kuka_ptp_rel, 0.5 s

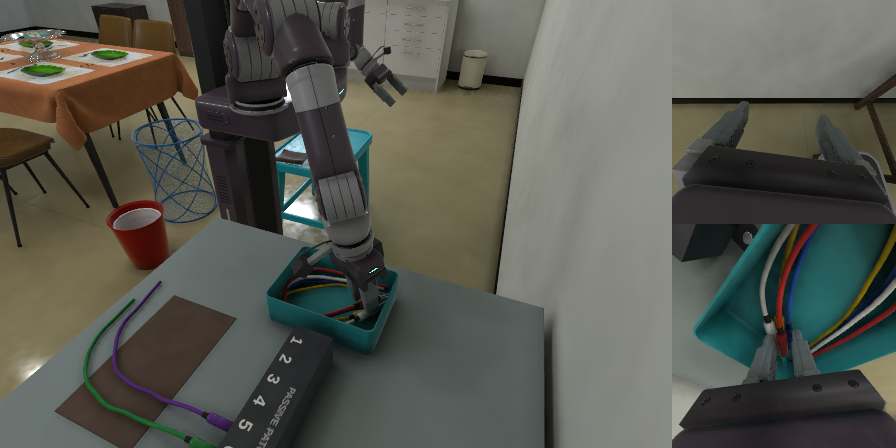R joints 42 30 65 47 20 37 -115, 413 -449 43, 17 12 -98, -83 55 -7, 25. L joints 96 42 28 114 84 52 -12, 208 463 100, 79 -4 -61, -14 -98 -11, 94. Torso joints 745. Base. Camera 552 -912 559, -31 74 -59, 92 39 0

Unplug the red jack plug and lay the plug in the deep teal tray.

R: PTP_REL {A1 0.40, A2 -3.16, A3 0.48, A4 1.90, A5 -0.51, A6 0.06, A7 1.03}
R: GRIP(24.4)
L: PTP_REL {A1 0.05, A2 0.05, A3 -0.03, A4 -0.05, A5 -0.07, A6 0.01, A7 0.04}
